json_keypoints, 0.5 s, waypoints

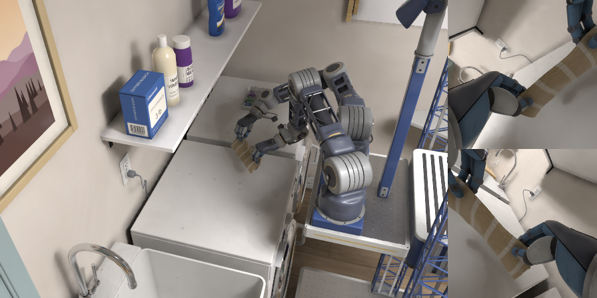R 655 -324 113, 14 39 -91, 63 68 38, 1, tips 13 34 103, 17 48 105, 4 47 104, -11 45 103. L 562 -213 113, 36 8 -93, -75 -57 -34, 0, tips 14 -36 102, 17 -48 105, 3 -48 105, -11 -44 103. Camera 259 1223 1377, 23 -73 -64, -96 -29 -1
{"right": {"points": [638.8, -370.8, 222.8, 648.8, -331.4, 109.4, 661.8, -317.5, 117.2], "thumb": [13.3, 34.4, 103.0], "index": [17.5, 47.9, 105.1], "middle": [3.8, 47.4, 104.5], "ring": [-10.9, 44.8, 103.0]}, "left": {"points": [518.6, -222.4, 224.8, 554.4, -218.4, 109.9, 569.4, -206.8, 116.8], "thumb": [13.7, -35.6, 102.4], "index": [17.3, -48.3, 104.7], "middle": [3.4, -48.4, 105.0], "ring": [-11.0, -44.2, 102.7]}}

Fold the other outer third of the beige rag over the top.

{"right": {"points": [638.6, -371.5, 223.4, 649.2, -331.7, 110.2, 661.8, -318.2, 117.9], "thumb": [14.9, 48.7, 96.5], "index": [16.8, 36.8, 100.8], "middle": [3.3, 44.6, 102.9], "ring": [-11.0, 43.8, 102.5]}, "left": {"points": [518.1, -223.3, 225.7, 555.0, -218.6, 111.2, 569.9, -207.2, 118.2], "thumb": [14.7, -48.5, 96.5], "index": [16.9, -38.4, 100.7], "middle": [3.8, -43.9, 103.2], "ring": [-11.0, -44.8, 102.6]}}
